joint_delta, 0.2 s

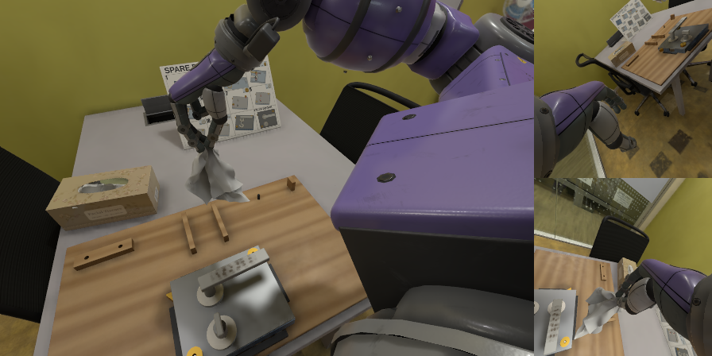R joints 90 95 -37 131 97 -69 16, 398 -291 1054, 0 0 -100, 91 42 0, 0, tips 16 44 122, 23 56 125, 5 52 123, -10 43 56. L joints 146 101 -108 112 112 -70 -42, 388 388 964, 0 0 -100, -64 77 0, 59, tips 15 -10 125, 24 -84 125, 7 -84 125, -10 -40 66. Torso joints 380. Base. Head -58 42. Camera 147 -71 1266, 39 -63 -67, -85 -53 0

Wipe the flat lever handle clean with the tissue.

R500496502500497496503501t501514494i498491497m500496498r500500500 L500500499498501501497501t500501500i500500500m500500500r500500500 B477481432
